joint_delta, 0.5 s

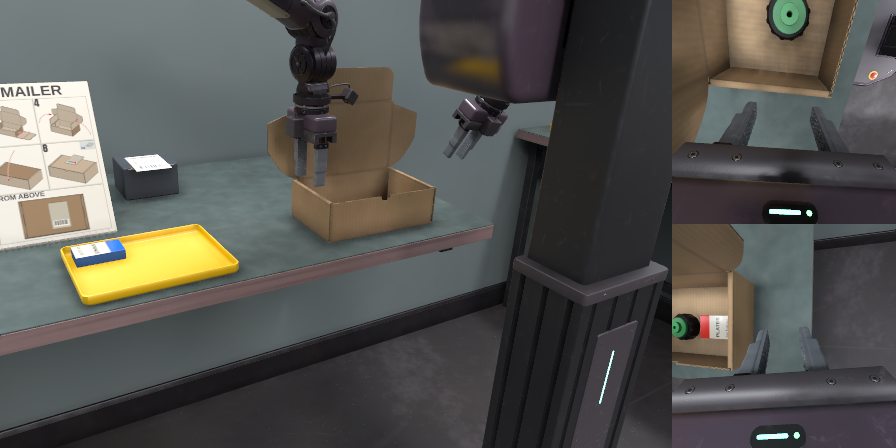R joints 61 81 -90 128 -40 -26 118, 412 -235 133, 41 22 -89, 11 -98 -19, 34. L joints 91 35 -113 108 -68 -6 73, 416 128 122, 0 0 -100, -100 -1 0, 62. Torso joints 794. Base. Camera -514 631 447, 79 -48 -37, -50 -86 4

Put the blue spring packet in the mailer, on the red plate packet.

R499499499498501500499500 L531705437492536509282500 T501 B500500500
